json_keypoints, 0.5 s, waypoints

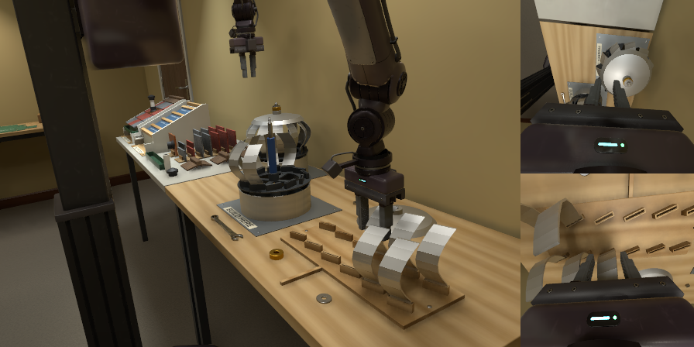R 377 -383 849, 6 2 -100, 1 100 2, 48. L 496 357 1132, 0 0 -100, 100 0 0, 22. Base. Camera -114 -897 1183, 42 86 -29, 88 -46 -8
{"right": {"points": [369.9, -384.9, 968.5, 376.4, -416.9, 848.1, 376.8, -349.0, 849.3]}, "left": {"points": [496.6, 357.2, 1252.1, 516.8, 356.7, 1132.0, 475.2, 356.9, 1132.1]}, "base": [0.0, 0.0, 0.000]}

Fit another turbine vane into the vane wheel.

{"right": {"points": [371.2, -384.8, 953.9, 377.9, -403.8, 833.8, 378.2, -362.0, 834.5]}, "left": {"points": [496.1, 357.3, 1252.1, 516.4, 356.9, 1132.0, 474.8, 357.0, 1132.2]}, "base": [0.1, 0.0, 0.000]}
